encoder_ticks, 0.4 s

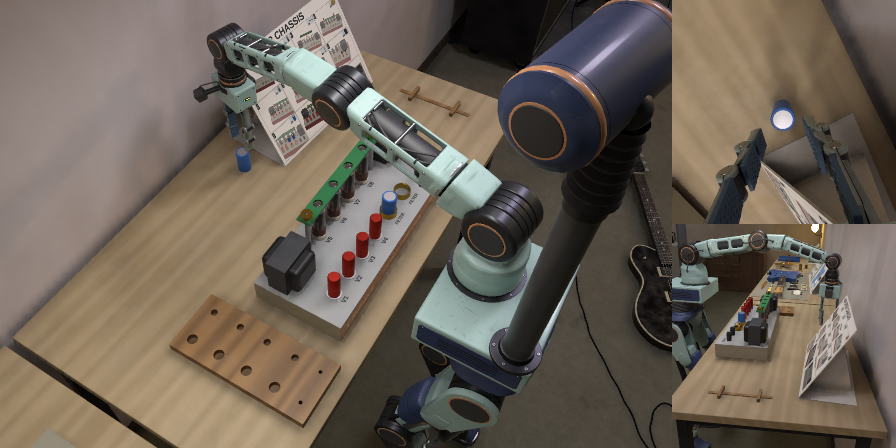R joints 8 72 -12 33 12 74 -88, 724 -135 935, 2 0 -100, 96 -29 2, 49. Torso joints 416. Base. Camera -76 718 2040, 32 -52 -79, -85 -52 0
2134,2868,1906,2424,2189,2893,1051,49,416,0,0,2048

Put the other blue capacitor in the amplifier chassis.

2134,2876,1909,2431,2189,2871,1050,49,416,0,0,2048
